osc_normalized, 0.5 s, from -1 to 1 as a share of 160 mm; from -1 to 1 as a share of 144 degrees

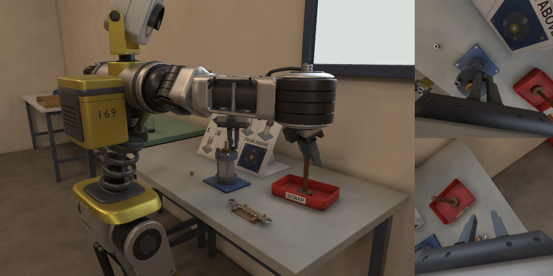R 361 -378 199, 37 -18 -91, -45 -89 0, 32. L 433 -21 144, 0 0 -100, 52 -85 0, 12. Base. Camera -364 -765 473, 64 72 -26, 74 -67 -2

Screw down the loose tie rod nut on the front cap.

[0.000, 0.000, 0.000, 0.000, 0.000, 0.000, 0.41, -0.005, -0.005, 0.006, 0.000, 0.000, -0.406, 1.00, 0.000, 0.000, 0.000]
